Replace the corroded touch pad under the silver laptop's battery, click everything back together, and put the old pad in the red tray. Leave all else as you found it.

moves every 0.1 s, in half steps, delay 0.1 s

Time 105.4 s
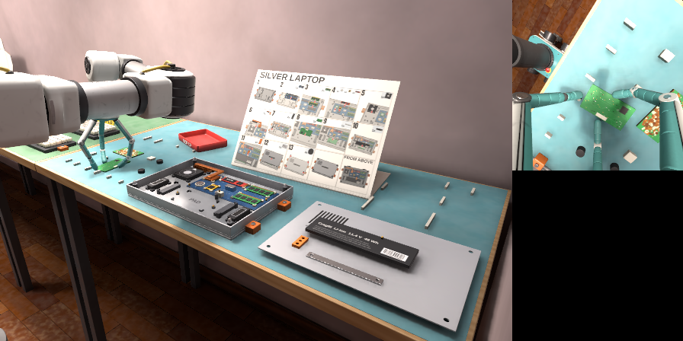C523 R389607505494599489551512585063t500462689i533519688m467519688e453540447

Ri500501501m500500501
R498502499t500503493i498499493m503499493
R498508501t500502499i497499499m503499499
R500514500t500507498i491495497m509495497
R500510500t500513496i485491495m515491495
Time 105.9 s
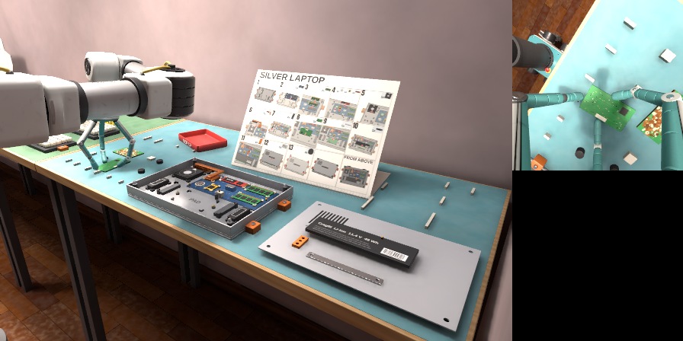C523 R389608505493599490551512585057t500465686i531517685m469517685e453541447

Rt500509495i488494495m512494495
R498508499t500499499i494499498m506499498
Ri493501499m506501499
Rt500497501i493501499
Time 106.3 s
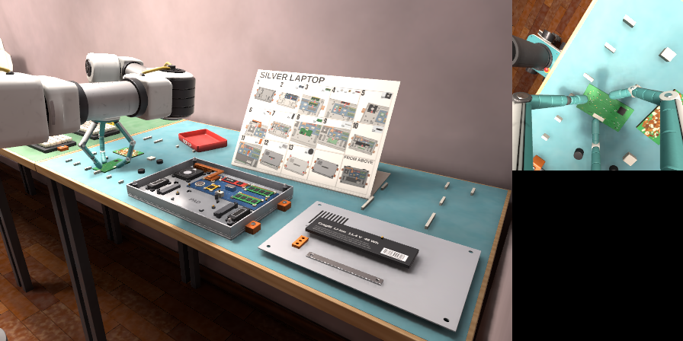C523 R389608505494599490551512585051t500470683i530513683m470513683e453541447

Rt500499500i494501499
R498502499
R498498499
R498492499
R498482499
R498472499
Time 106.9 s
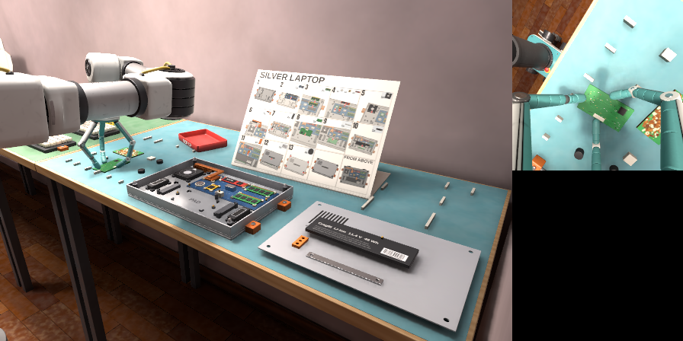C523 R389608505494599489551512585052t500470683i530514683m470515684e453541447

R498464499t500501499i493499498m507499498
R498468499t500502499i492498498m508498498
R498474499t500503499i490497497m510497497
Rt500503499i489497497m511497497
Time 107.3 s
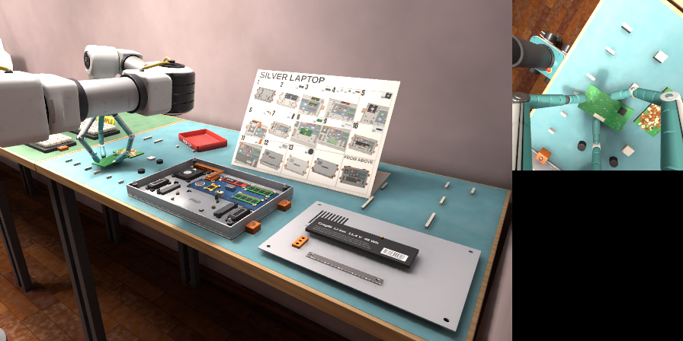C523 R389602505493599490551512585051t500471682i530514683m470514684e453538447

Rt500503500i488496497m512496497
Rt500503499i487496496m513496496
hold
hold
R503484495
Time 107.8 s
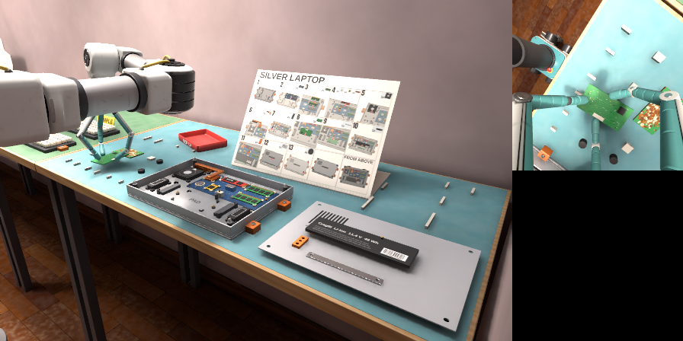C523 R389602505493599489551512585047t500475681i530513683m470513683e453538447

R510470489
R520454480499510498500
R528450474499524496500
R537460468498544492500
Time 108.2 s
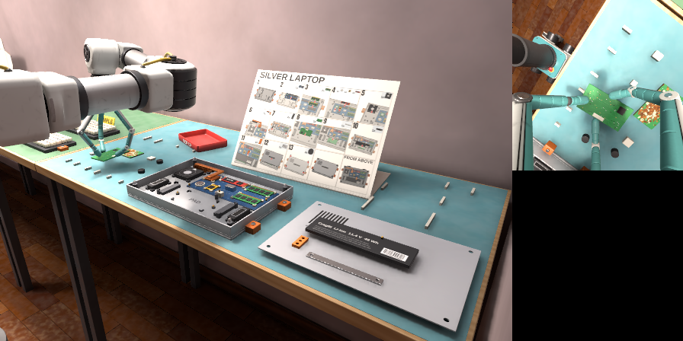C523 R391597503494599490553512584047t500475681i530513683m470513683e456534445

R540474465497562490500
R540488465495574489500
R540494465495580489500
R538498465495584489500
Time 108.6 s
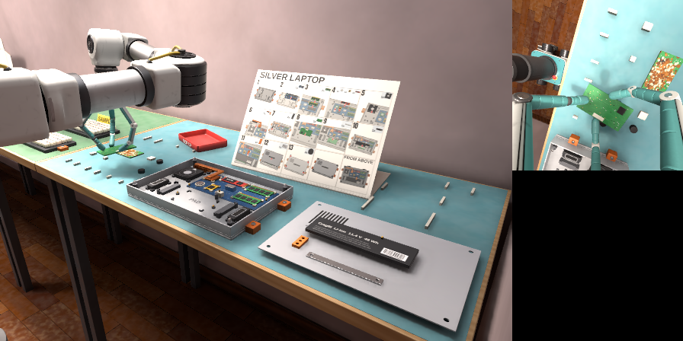C523 R399592497495599490580510559047t500475681i530513683m470513683e463532439

R538498465497584488500
R540498465497586488500
R540498465497584488500
R540498465499584488500
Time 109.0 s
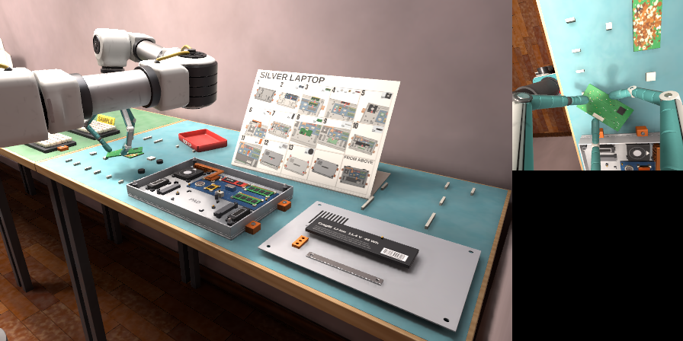C523 R406592491497599490599505512047t500475681i530513683m470513683e469532433

R538498465499584488500
R538498465499586488500
R538498465499586490500
R538498465499586490500
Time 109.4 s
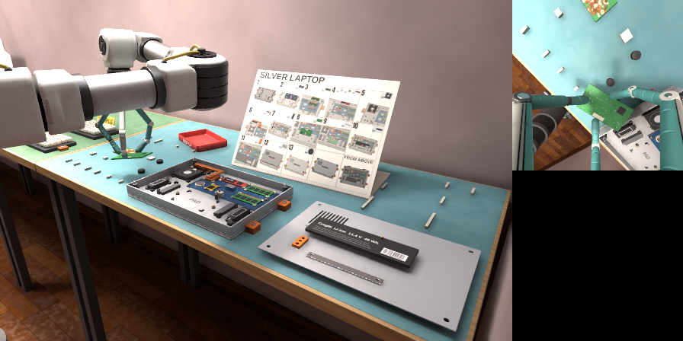C523 R413592485499600491592498462047t500475681i530513683m470513683e474531426

R540498465499584490500
R540498465499584488500
R538498465499584488500
R538498465499586490500
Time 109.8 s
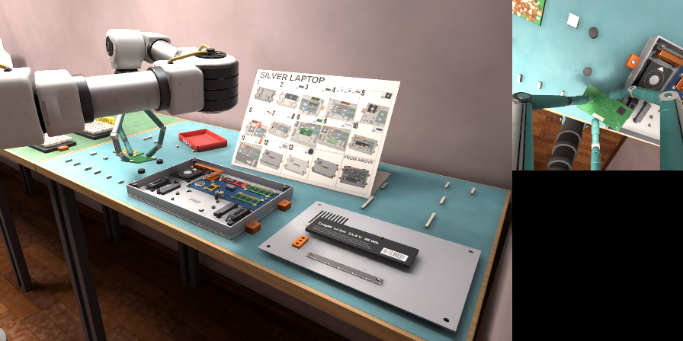C523 R421593479500600491562493422047t500475681i530513683m470513683e479530418

R538498465501586489500e525490452
R540498463501584489500
R538496463501584489500
R538496465501584489500
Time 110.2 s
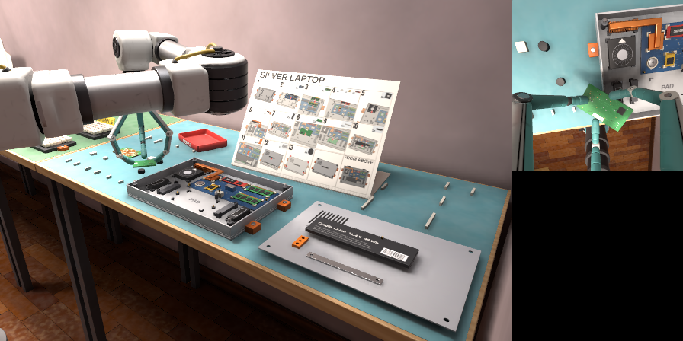C523 R428593473502600491515491401047t500475681i530513683m470513683e483529410

R538496465501586489500
R538498465503586489500
R538498465503584489500
R540498465503584489500
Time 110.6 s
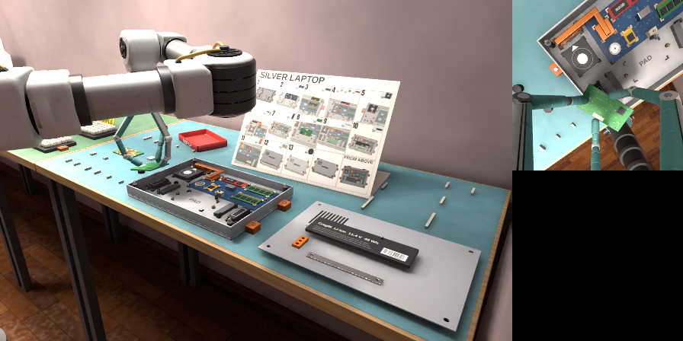C523 R436592467504600492464494407047t500475681i530513683m470513683e486528401

R540498465504584491500
R540498465504586491500e514492445
R538498465504584491500
R538496465506584490500
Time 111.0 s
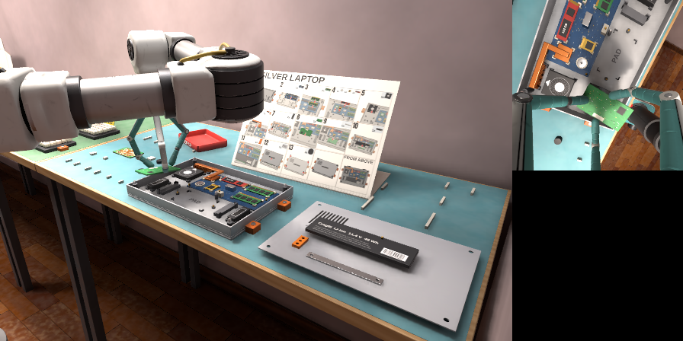C523 R443593461505600492423499437047t500475681i530513683m470513683e489527392

R538498465506584490500
R538498465506586490500
R538498465506586490500
R538498465506584490500
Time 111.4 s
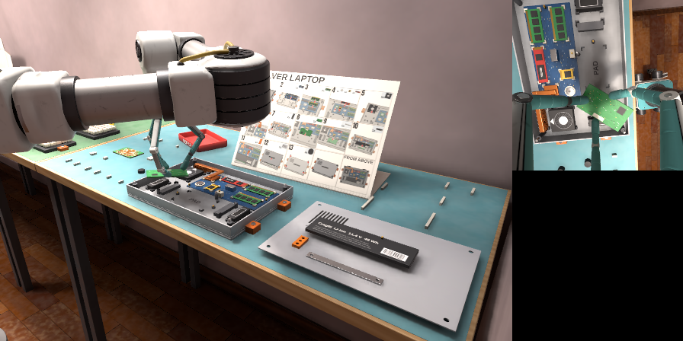C523 R451593455507600493402505483047t500475681i530513683m470513683e491527383

R540498465506584490500
R540498463506584490500
R540500465506580490500e504498443
R538512465506568492500
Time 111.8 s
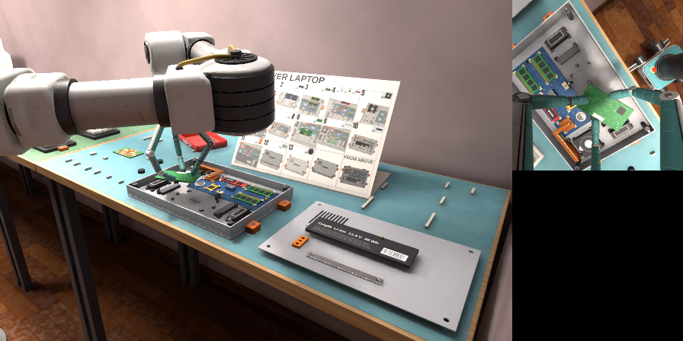C523 R458593449508599492406510533047t500475681i530513683m470513683e492528374

R538524465505552495500
R533536469503532495500
R525540477501516498500
R512532489
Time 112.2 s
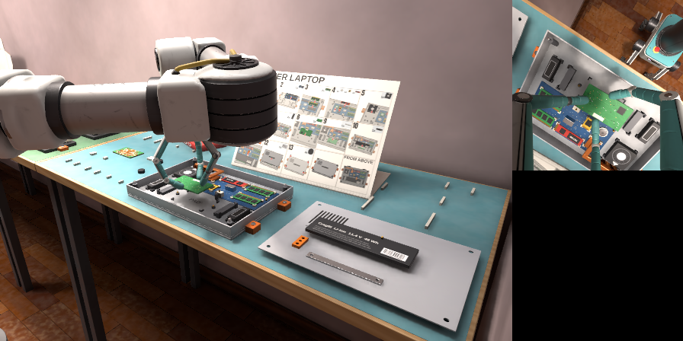C523 R465597443509599493420512559047t500475681i530513683m470513683e492529366

R503522495
R498510499
hold
hold
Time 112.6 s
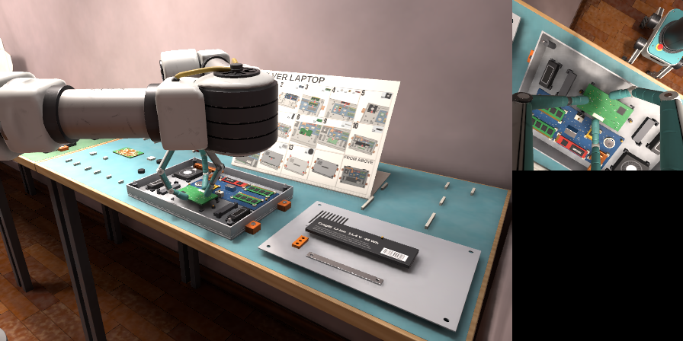C523 R466602442510599493421512560047t500475681i530513683m470513683e492531365

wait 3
R496496501
hold
hold
R498496501
hold
hold
R496500501
R494504502
R493510504
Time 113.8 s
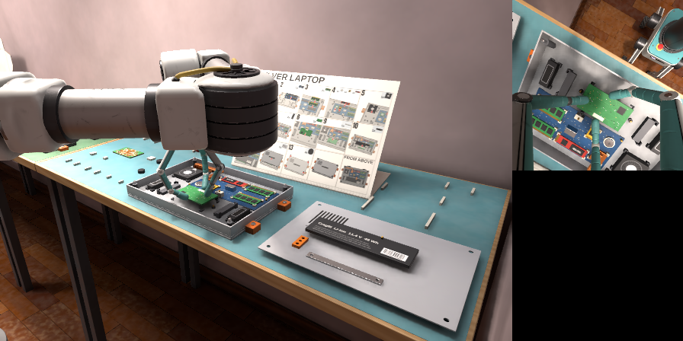C523 R466601442510599493421512560047t500475681i530513683m470513683e492531365

R493512504
R494512502
R496512499
R498510499
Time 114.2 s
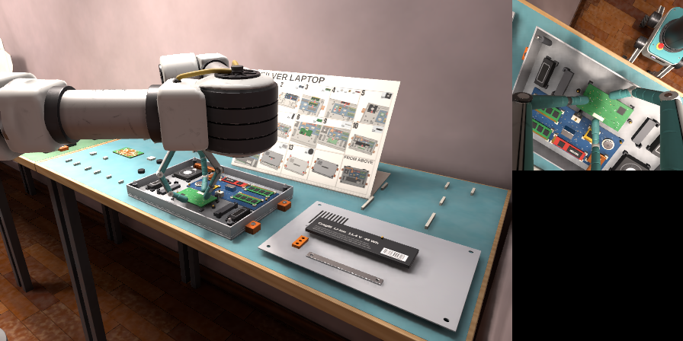C523 R466604443510599493421512560047t500475681i530513683m470513683e492532366

R498508499
hold
hold
R498498501i487498497
R498496501t500497503i491500500m509500500
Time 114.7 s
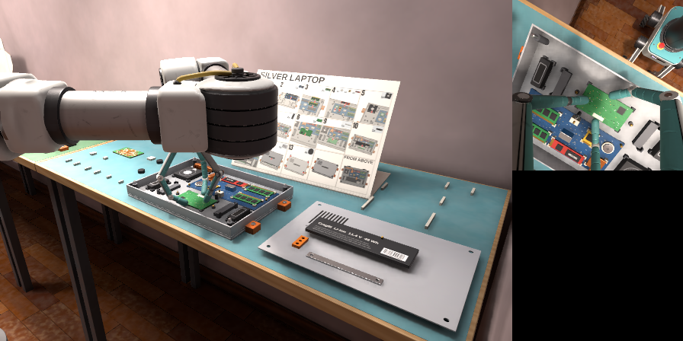C523 R466605443510599493421512560047t500475681i530512683m470512683e492532366

R498492501t500491506i498504504m502504504
R498488501t500487508i503507506m497507506
R498480499t500490506i504507506m496507506
R496472499i504506505m495506505
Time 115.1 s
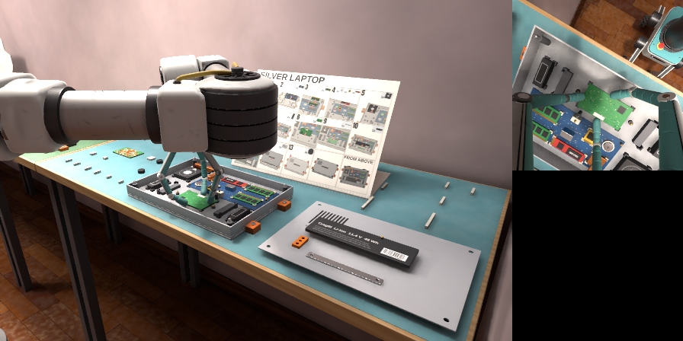C523 R466604443509599493421512560062t500463689i533518689m468518689e492532366

R496466499i502502502m498502502
R496468499i499500500m500499500
R498478501i499499499m501499499
hold
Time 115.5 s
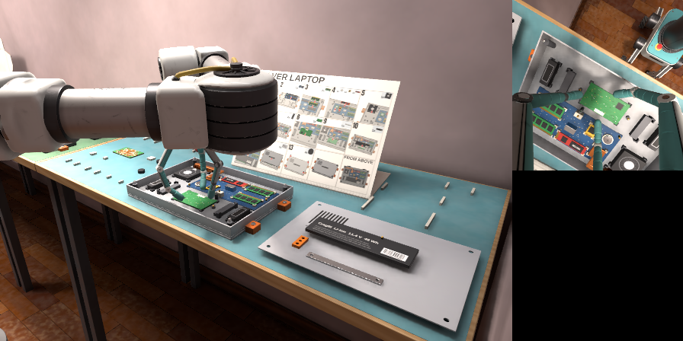C523 R466599443510599493421512560065t500461690i534520691m466520691e492530366

hold
hold
R499488496t500503493i498498493m502498493
R504480493t500508478i493496478m507496478
R521468476500492500500t500511479i490494479m510494479
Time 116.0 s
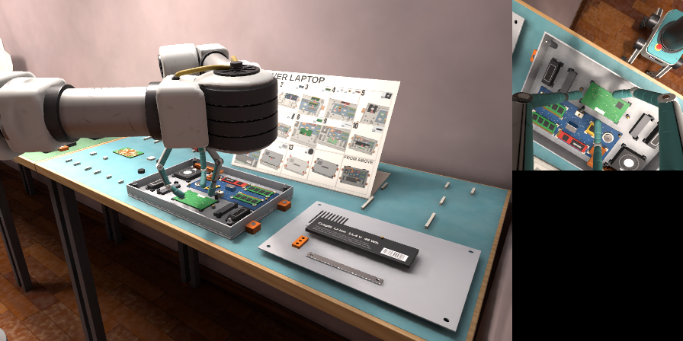C523 R466598443510599493421512560060t500464686i532518686m468518686e492530366

R539464459499482502500t500511486i491495486m509495486
R562468438499466504500t500504499i498499499m502499499
R581478421498452507500t500504498i496498498m504498498
R591488412498440507500t500502499i498499499m503499499
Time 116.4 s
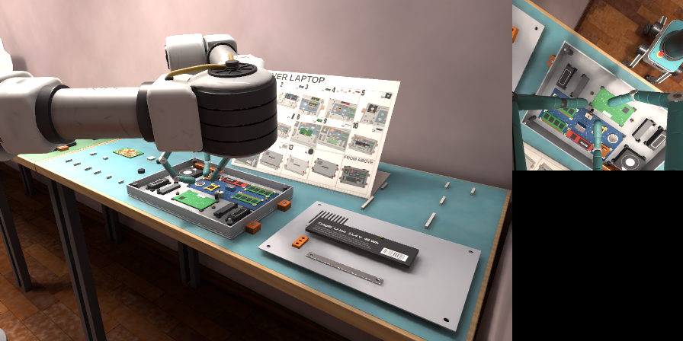C523 R474593435509599493414511549038t500475669i523513669m477513669e490529352

R593494407498432507500t500503498i497498498m503498498
R595496407498428507500t500505498i495497497m505497497
R595496405498428507500t500500501i499500500m500499500
R595496405500428506500t500502499i496498499m504498499
